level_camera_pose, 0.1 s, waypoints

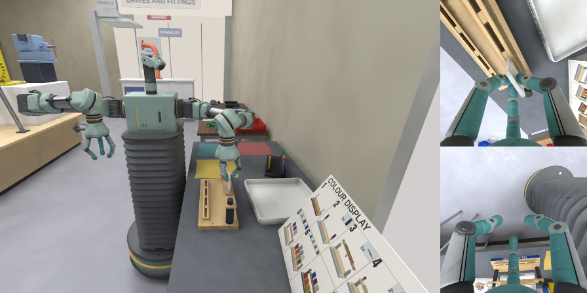R -514 387 862, 1 100 0, 56 0 83, 44, tips 0 -30 146, 26 15 147, -26 15 146. L 38 440 768, 5 100 2, 100 -5 7, 5, tips 0 14 147, 7 -5 145, -7 -5 144. Base. Camera 617, 1 37 93, 100 -1 0
R372597465501600500556500583044t500500500i500500500m500500500 L510610442505600502600495507005t500500500i500500500m500500500 B500500500

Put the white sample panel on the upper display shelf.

R371597465500600501556499583044m499501500 L510610442504600501600496507009t500503500i503499500m497499500
